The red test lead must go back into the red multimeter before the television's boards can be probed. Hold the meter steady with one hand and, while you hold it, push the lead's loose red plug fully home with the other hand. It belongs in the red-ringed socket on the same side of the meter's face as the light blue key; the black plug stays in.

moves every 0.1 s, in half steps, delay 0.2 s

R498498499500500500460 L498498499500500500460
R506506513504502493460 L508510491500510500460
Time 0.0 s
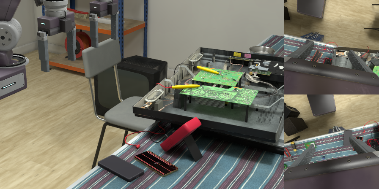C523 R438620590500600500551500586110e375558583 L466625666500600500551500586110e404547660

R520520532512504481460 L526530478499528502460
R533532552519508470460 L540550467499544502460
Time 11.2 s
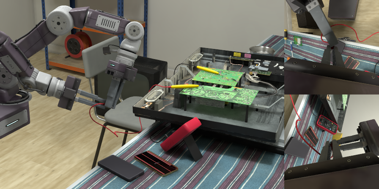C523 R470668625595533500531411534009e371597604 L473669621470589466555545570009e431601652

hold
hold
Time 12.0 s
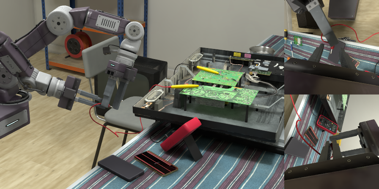C523 R470668625595532500531411534009e371597604 L473669621470589466555545570049e431601651

hold
L496498500500500500500
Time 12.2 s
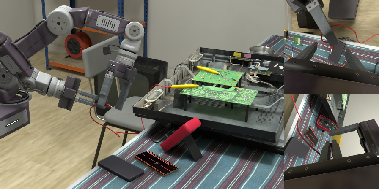C523 R470668625595532500531411534009e371597604 L473669621470589466555546570098e431601652

hold
hold
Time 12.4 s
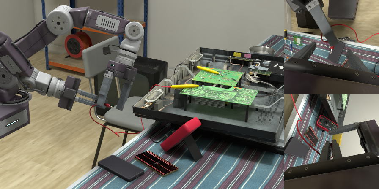C523 R470668625595532500531411534009e371597604 L473669621470589466555545570098e431601651

L507492497500498500500
L530478491497494501500
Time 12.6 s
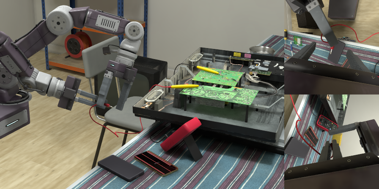C523 R470668625595532500531411534009e371597604 L473669621470589466555545570098e431601652

L548476488494482506500
L548498492487460513500
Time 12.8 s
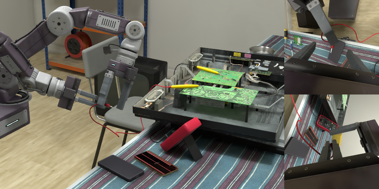C523 R470668625595532500531411534009e371597604 L474668620470589466554546571098e431601651

R500500500503502499500 L543518496478438519500
R507506504511502502500 L542520498474428522500
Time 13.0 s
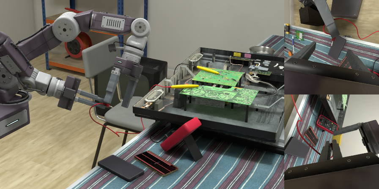C523 R470668625595532500531411534009e371597604 L479666619470588463550547573098e436606652

R513514509518504505500 L543516499473428523500
R521520511525504506500 L548512500474428526500
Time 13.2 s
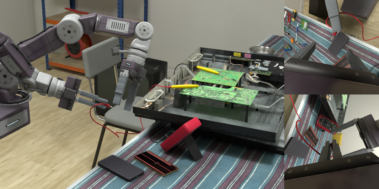C523 R471668625595533499531411532009e371597604 L485668619475581447524558578098e438609655

R526524512529506507500 L554508501474428526500
R531526515533506507500 L557502503473430528500
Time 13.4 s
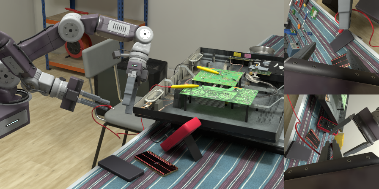C523 R473670627594534500533409525009e373598604 L489670619483574434499566575098e438609660

R532530516535506508500 L558498506473430528500
R535532515535506508500 L559496512473432530500
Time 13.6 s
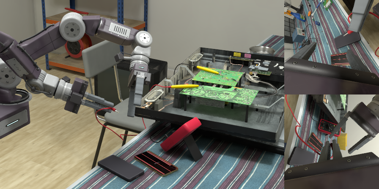C523 R476673628593537502536408514009e375600604 L495671619494566425473571565098e438609663

R535532515536508507500 L558494513472432532500
R537532517534508505500 L560496517470434533500
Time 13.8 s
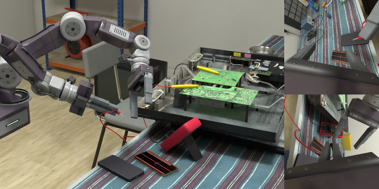C523 R479676629592539504539408504009e378603605 L500671619504560420456573552098e438609666

R535534515533506504500 L560496522470434533500
R535534515530506505500 L558496525468436534500
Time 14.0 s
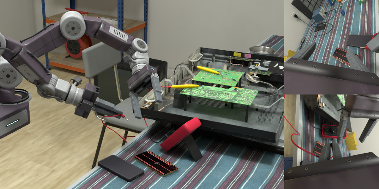C523 R483679631591540506541409491009e381607605 L507671621517553417437571532098e437609668

R534534514528506504500 L555496526467438533500
R530532512527506503500 L552498526464440534500
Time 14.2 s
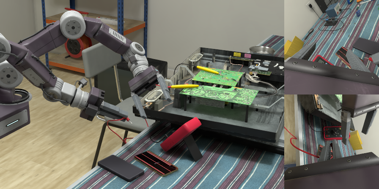C523 R488684633590542509543413477009e384611605 L515670624534545417421562501098e437609669

R529530511523504501500 L549502527463440536500
R526528512521504501500 L544504528463440536500
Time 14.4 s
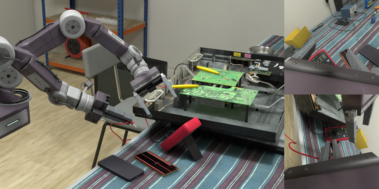C523 R492688635590542511543416467009e387615606 L521670627547540421417550476098e436608670

R522526510519504500500 L537506524463444536500
R517524506515502498500 L532510516465450532500
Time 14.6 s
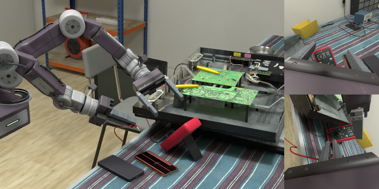C523 R495692636590542513543419459009e390620606 L526671630558537427419533452098e436608669

R516522505513502499500 L531514508471460527500
R515516507510502499500 L531522492483476515500
